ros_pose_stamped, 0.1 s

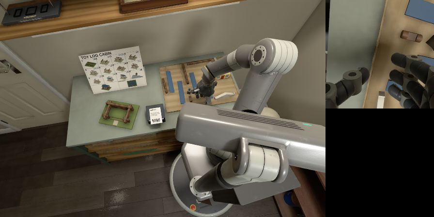R 439 -83 103, -1 0 -100, 100 5 -1, 32, tips 0 -29 176, 30 27 178, 0 27 178, -30 27 178. Base. Camera -70 266 1137, 45 -6 -89, -27 -96 -7
pose: {position: {x: 0.4394, y: -0.0826, z: 0.1034}, orientation: {x: -0.690, y: -0.724, z: 0.003, w: 0.003}}
gripper: {position: 0.0323}
thumb: {thumb_x: 0.0000, thumb_y: -0.0290, thumb_z: 0.1763}
index: {index_x: 0.0303, index_y: 0.0268, index_z: 0.1782}
middle: {middle_x: 0.0000, middle_y: 0.0266, middle_z: 0.1782}
ring: {ring_x: -0.0303, ring_y: 0.0268, ring_z: 0.1782}
base: {forward: 0.0000, left: 0.0000, turn_left: 0.000}

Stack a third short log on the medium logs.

pose: {position: {x: 0.4762, y: -0.0678, z: 0.1068}, orientation: {x: -0.582, y: -0.813, z: 0.011, w: 0.008}}
gripper: {position: 0.0356}
thumb: {thumb_x: 0.0000, thumb_y: -0.0311, thumb_z: 0.1762}
index: {index_x: 0.0303, index_y: 0.0277, index_z: 0.1782}
middle: {middle_x: 0.0000, middle_y: 0.0276, middle_z: 0.1782}
ring: {ring_x: -0.0303, ring_y: 0.0278, ring_z: 0.1782}
